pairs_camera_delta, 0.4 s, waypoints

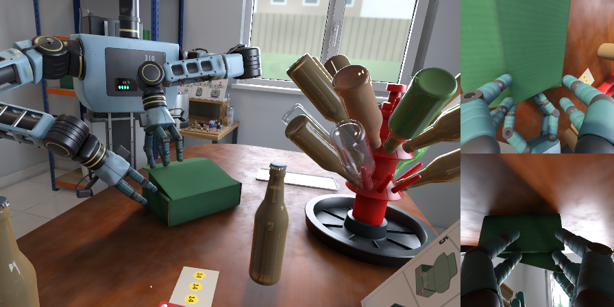R -221 90 760, 50 57 65, -62 -28 73, 46, tips 19 -31 131, 19 31 131, -19 30 131, -19 -31 131. L -167 17 785, 20 98 -5, 60 -16 -79, 66, tips 18 41 131, 19 -41 131, -19 -42 131, -19 42 131. Base. Camera 1136, 7 -96 -29

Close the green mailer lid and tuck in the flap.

R: position x=+3 y=-1 z=-1 rotation rx=-0.6 ry=-1.2 rz=+0.6 grip=+1 thumb thumb_x=+0 thumb_y=+0 thumb_z=+0 index index_x=+0 index_y=+1 index_z=+0 middle middle_x=+0 middle_y=+4 middle_z=+1 ring ring_x=+0 ring_y=+0 ring_z=+1 | L: position x=-7 y=+0 z=+12 rotation rx=+0.2 ry=-1.1 rz=-0.3 grip=+1 middle middle_x=+0 middle_y=+1 middle_z=+1 ring ring_x=+0 ring_y=+0 ring_z=+0
